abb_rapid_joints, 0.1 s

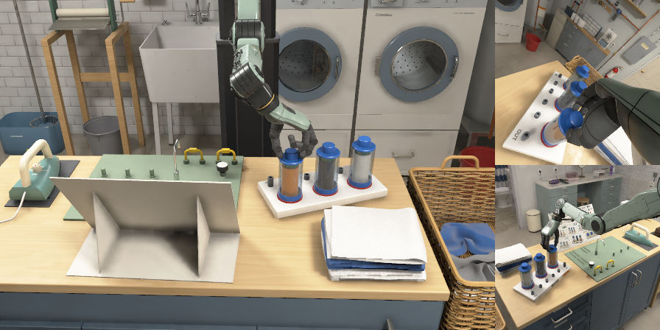R joints 4 46 49 37 -100 -95, 710 78 1042, 0 0 -100, -10 99 0, 42, tips 20 26 149, 30 86 149, 8 87 150, -13 49 79. Torso joints 819. Camera 1926 -94 1725, -86 3 -51, 5 100 -2
MoveAbsJ [3.7,46.0,48.9,37.2,-99.5,-94.8], vmax, fine, tool0;
g_MoveTo 41.7;
Set_thumb [19.6,25.7,148.8];
Set_index [30.4,86.5,149.5];
Set_middle [7.6,86.7,149.6];
Set_ring [-13.3,48.5,79.5];
Set_torso [819.3];

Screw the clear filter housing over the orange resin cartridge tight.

MoveAbsJ [3.5,46.9,47.6,36.7,-100.3,-96.4], vmax, fine, tool0;
Set_thumb [19.8,25.8,148.9];
Set_index [30.4,86.1,149.4];
Set_ring [-13.3,48.0,79.7];
